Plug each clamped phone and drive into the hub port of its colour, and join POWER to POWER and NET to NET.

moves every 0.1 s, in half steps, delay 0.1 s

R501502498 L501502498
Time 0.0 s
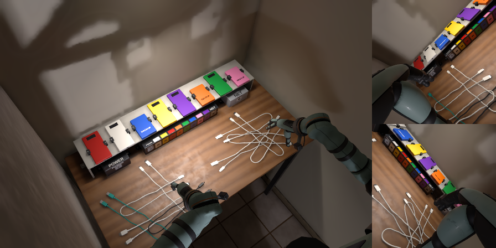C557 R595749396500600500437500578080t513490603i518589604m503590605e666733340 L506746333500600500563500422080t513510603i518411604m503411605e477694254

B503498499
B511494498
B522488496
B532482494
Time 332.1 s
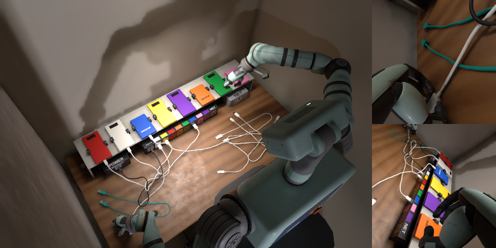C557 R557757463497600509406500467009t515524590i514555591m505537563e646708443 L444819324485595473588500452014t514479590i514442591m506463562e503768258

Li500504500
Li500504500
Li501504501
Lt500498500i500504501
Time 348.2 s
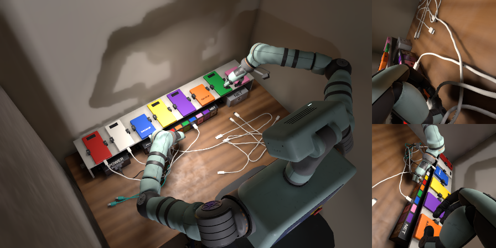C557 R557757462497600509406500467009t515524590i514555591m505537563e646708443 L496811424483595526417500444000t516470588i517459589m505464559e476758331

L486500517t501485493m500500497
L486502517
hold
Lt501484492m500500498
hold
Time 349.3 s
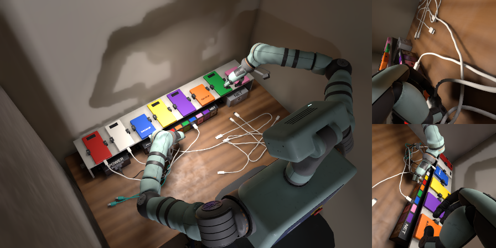C557 R557757462497600509406500467009t515524590i514555591m505537563e646708443 L496811424482595526417500444000t517468588i517461588m505463553e476758331

L486506520
L485508519
L483508518
L483506518
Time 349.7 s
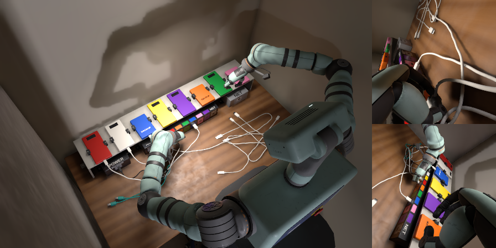C557 R557757462497600509406500467009t515524590i514555591m505537563e646708443 L496811424482595527417500444000t517468588i517460588m505462553e476758332

hold
hold
L488504511t501480488i504517487
L491504506t500488494i502507494m500500503
L495502504t498502501i499493501m500500506
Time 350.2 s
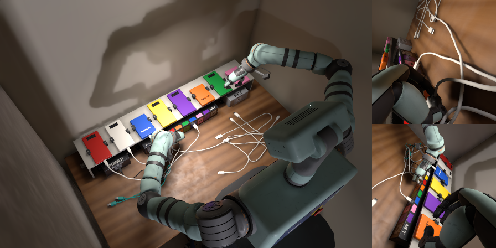C557 R557757462497600509406500467009t515524590i514555591m505537563e646708443 L496811424482595527417500444000t517467588i517460589m505462553e476758331

L497502501t498509503i498485502m500502506
L502502497t497510503i497484503m500501506
L505502496t497510503i498485503m500500504
Lt498507501i498490502m500500502
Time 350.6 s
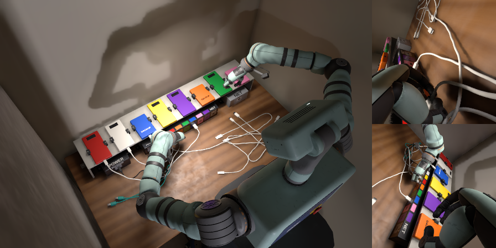C557 R557757463497600509406500467009t515524590i514555591m505537563e646708443 L496811424482595526417500444003t516473590i515449590m505464559e475758330

L502502497i500499501m500500502
Li500503500m500500501
Lt499502500
hold
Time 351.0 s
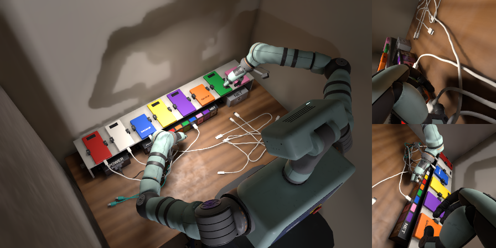C557 R557757463497600509406500467009t515524590i514555591m505537563e646708443 L497812424482595526418500443012t514478591i514442592m505464562e476758330

Lt501500500i500503500
Lt501496500i501505500
Li501505500
Lt501496500i501505500
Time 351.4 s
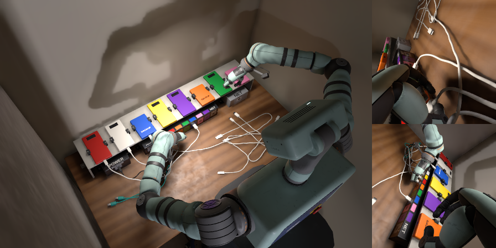C557 R557757463497600509406500467009t515524590i514555591m505537563e646708443 L497812424482595526418500443009t514477591i515446592m505464562e476758330

L501502498i501505500
Lt500498500i500505500
Lt500498500i500505500
Lt500497500i500505500
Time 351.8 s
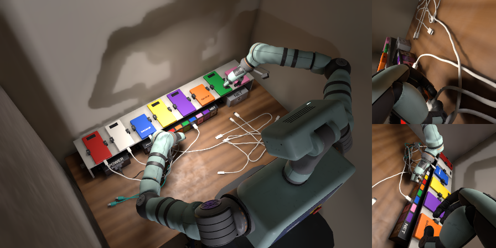C557 R557757463497600509406500467009t515524590i514555591m505537563e646708443 L497812423482595526418500443002t515473591i516452592m505464562e476758330

Lt500496500i501505499
Lt500495500i501505499
Lt500499499i500501499
Lt500493496i501507495m500500499
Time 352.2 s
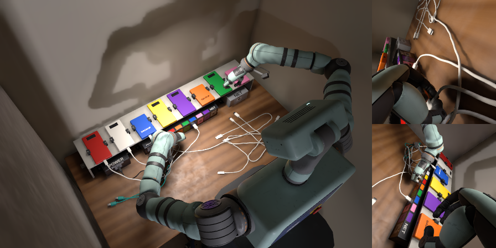C557 R557757463497600509406500467009t515524590i514555591m505537563e646708443 L497812423482595526418500443000t515471591i516457592m505464562e476758330

Lt502486492i503513491m500500497
Lt502482490i503516488
Lm500500497
L500502500m500500497
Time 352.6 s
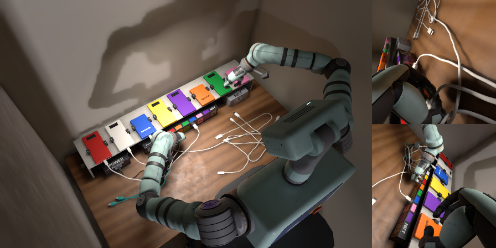C557 R557757463497600509406500467009t515524590i514555591m505537563e646708443 L497812423482595526418500443000t515469590i517458591m505464560e476758330

L499502502
L498500503t502484491m500500497
L495500507i503514490
L494502508m500500497
